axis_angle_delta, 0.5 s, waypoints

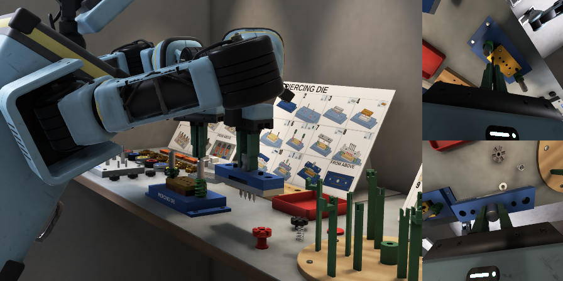R 436 -237 143, 1 0 -100, 8 -100 0, 24. L 435 -7 129, 0 0 -100, -60 80 0, 4. Base. Camera -185 -1345 384, 43 89 -15, 90 -44 0

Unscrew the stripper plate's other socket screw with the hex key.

right position: -0.1 0.1 0.7; rotation: -0.24 -0.97 -0.09 0.1; gripper: 0.0
left position: -0.1 0.1 0.8; rotation: 0.00 0.00 1.00 29.9; gripper: 0.0
base: 0.0 0.0 0.0
